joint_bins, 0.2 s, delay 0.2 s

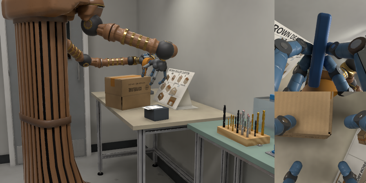R joints 61 71 -90 102 97 -74 85, 665 -200 210, -1 54 -84, 68 -61 -40, 120, tips 0 -70 179, 69 0 179, -1 70 179, -69 0 179. L joints 21 55 -58 57 136 -55 116, 890 -79 340, 18 -98 6, 42 13 90, 23, tips 0 22 177, 24 -4 177, 12 -21 176, -15 3 174. Torso joints 463. Base. Camera -989 -1643 467, 71 68 -16, 69 -72 0

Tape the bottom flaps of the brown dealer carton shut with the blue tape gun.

128 128 128 128 128 128 128 137 128 128 128 128 128 128 128 128 128 128 128 128 134 127 124 140 125 133 142 11 128 128 128 128 128 128 128 128 128 128 128 128 128 128 128 128
